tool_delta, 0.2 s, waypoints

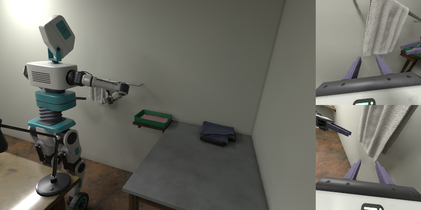R -487 634 1837, -47 46 75, 81 -13 58, 57. L -743 642 1934, 79 19 58, 62 -27 -74, 56. Base. Camera 751, 2 32 95, 100 -6 0

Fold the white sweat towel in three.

R498512505497514512503 L499486506480501525504 B500500500
